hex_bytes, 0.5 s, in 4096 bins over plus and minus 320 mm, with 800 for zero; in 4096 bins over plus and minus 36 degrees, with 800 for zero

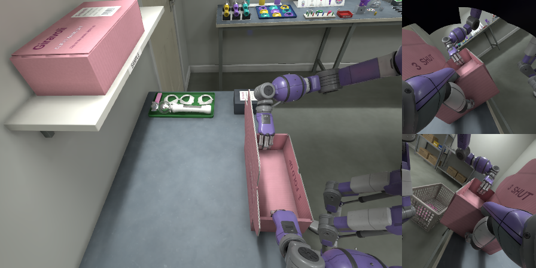R 232 727 606, -2 98 -18, -6 -18 -98, 3, tips 15 43 119, 22 61 124, 5 62 124, -13 62 121. L 210 713 252, 1 98 22, -7 22 -97, 4, tips 15 -40 123, 21 -59 124, 4 -60 124, -12 -61 121. Base. Camera 1552, -5 73 68, 100 6 0

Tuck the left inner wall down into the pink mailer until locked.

800800800800800800FED80080080080080080080080080080080080080381D8797A37FB807FFF800800800800800800800800800800800800800800800
